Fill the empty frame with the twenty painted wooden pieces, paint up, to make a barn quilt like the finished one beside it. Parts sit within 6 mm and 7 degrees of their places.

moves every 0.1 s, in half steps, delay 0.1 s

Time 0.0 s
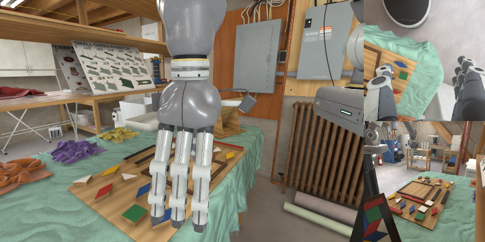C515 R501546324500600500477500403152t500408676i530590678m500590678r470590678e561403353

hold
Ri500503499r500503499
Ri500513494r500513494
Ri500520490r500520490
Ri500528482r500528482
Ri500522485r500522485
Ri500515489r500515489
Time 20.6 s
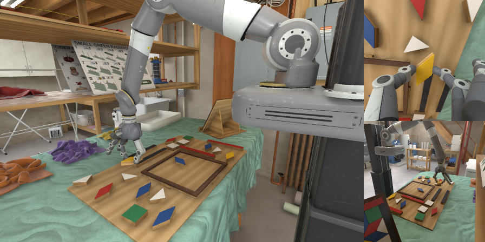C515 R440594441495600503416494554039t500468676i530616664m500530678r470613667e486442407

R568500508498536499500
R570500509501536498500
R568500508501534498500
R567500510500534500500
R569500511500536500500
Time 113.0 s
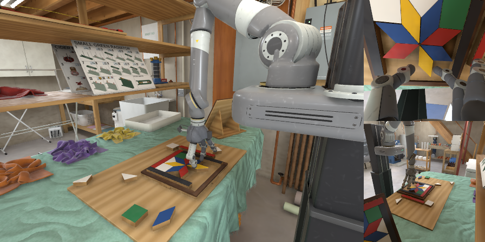C515 R514597438502600505554495584046t500464676i530618663m500534678r470618663e525431449

R474492442500466500500i500505496e471496475
R472496437501462498500i500505496r500508493e463502474
R471498439500462500500e460504471
R471500439500464500500r500505496e459506468
R473502438500464500500r500502498
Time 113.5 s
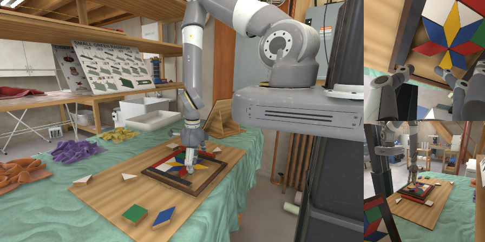C515 R507595423501600506523494597049t500463676i530623658m500535678r470624658e517429441

R473500438500462500500i500502498
R472500437498462499500
R471500439498464499500
R471500439500464500500i500503497
R472500437500462500500
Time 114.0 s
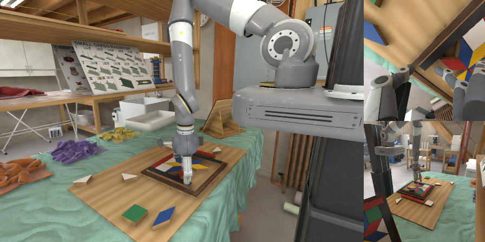C515 R498595403499600506483494598049t500463676i530622659m500535678r470624657e502431425

R473500438500462500500e469502449
R473498439500464500500e472500448
R473498439500464500500e472498437
R471500439499462502500e475498434
R472502437498462499500e478498431
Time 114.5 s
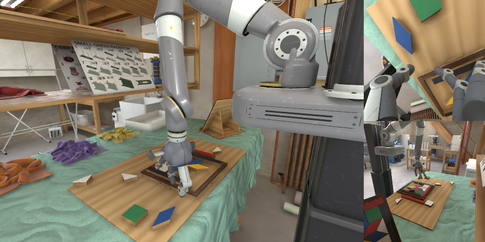C515 R491595387497600505452494588049t500463676i530622659m500535678r470625657e495430412

R473502439498464499500e481498430
R472504441500464500500e483500430
R476508447500468500500e485506442
R480512458500476500500
R487514473500484500500
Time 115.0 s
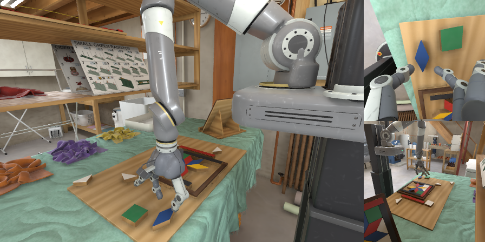C515 R484597371496600504426495567049t500463676i530622659m500535678r470625657e489431393

R493516484499490502500
R499514493
R498510499
R500506500
hold
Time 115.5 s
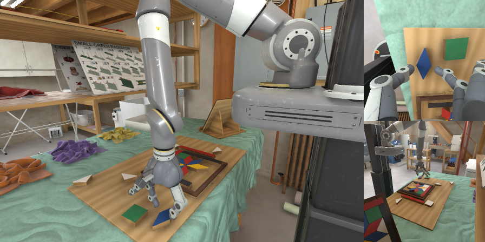C515 R483600368496600503422494562049t500463676i530622659m500535678r470625657e486435390

hold
hold
R499514502
R499528502t500504500i500502498m500496500
R500530500t500505500m500495500
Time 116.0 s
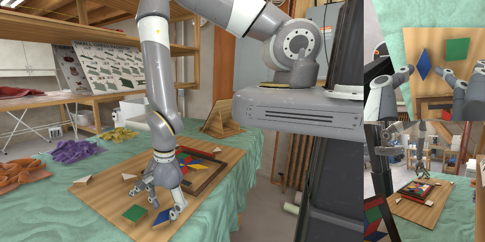C515 R483602368495600504422494562049t500463676i530622659m500535678r470625657e486437391

R501520498
R503510499t500505500i500503497m500495500
Rt500501500m500498500
Ri500501499m500496499r500496503
R500500500i500500499m500497499r500495505
